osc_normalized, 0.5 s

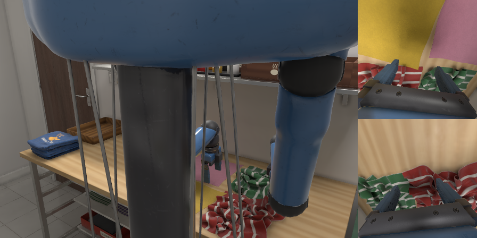R 522 -94 101, 15 0 -99, -99 5 -15, 94. L 535 196 100, 15 0 -99, 99 -5 15, 94. Base. Camera -517 -304 724, 80 51 -30, 53 -85 -2

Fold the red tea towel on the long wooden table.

[-0.003, 0.001, -0.050, 0.000, 0.000, 0.000, -0.99, 0.001, 0.003, -0.050, 0.000, 0.000, 0.000, -1.00, 0.000, 0.000, 0.000]
